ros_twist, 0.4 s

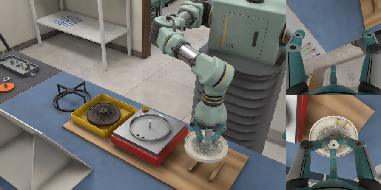R 541 82 121, 0 0 -100, 10 99 0, 22, tips 0 -18 145, 17 9 145, -17 9 146. L 528 370 239, 0 0 -100, 0 -100 0, 142, tips 0 82 147, 71 -41 147, -71 -41 147. Base. Camera 1244 338 779, -68 -48 -56, -57 82 0

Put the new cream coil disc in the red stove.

right_twist: {linear: {x: -0.002, y: -0.119, z: 0.089}, angular: {x: 0.01, y: 0.00, z: 1.98}}
right_gripper: {position: 0.007}
right_thumb: {thumb_x: 0.000, thumb_y: 0.003, thumb_z: -0.003}
right_index: {index_x: -0.003, index_y: -0.002, index_z: -0.003}
right_middle: {middle_x: 0.002, middle_y: -0.003, middle_z: -0.003}
left_twist: {linear: {x: 0.000, y: -0.001, z: 0.000}, angular: {x: 0.00, y: 0.00, z: 0.00}}
left_gripper: {position: 0.142}
left_thumb: {thumb_x: 0.000, thumb_y: 0.000, thumb_z: 0.000}
left_index: {index_x: 0.000, index_y: 0.000, index_z: 0.000}
left_middle: {middle_x: 0.000, middle_y: 0.000, middle_z: 0.000}
cmd_vel: {linear: {x: 0.000, y: 0.000}, angular: {z: 0.000}}
